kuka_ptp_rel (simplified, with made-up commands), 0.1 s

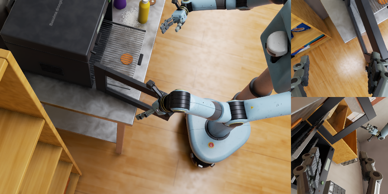R joints 5 29 54 -41 77 -84, 468 -330 1114, 60 79 15, -70 42 57, 75. L joints 57 -1 74 14 -109 135, 662 178 1352, 35 -24 -91, -78 -62 -14, 104. Torso joints 733. Camera 837 600 2580, -13 -35 -93, -99 11 9

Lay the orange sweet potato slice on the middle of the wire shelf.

R: PTP_REL {A1 -1.65, A2 -1.10, A3 2.18, A4 2.07, A5 -3.37, A6 3.62}
L: PTP_REL {A1 0.66, A2 1.75, A3 -1.37, A4 1.42, A5 0.53, A6 -0.76}
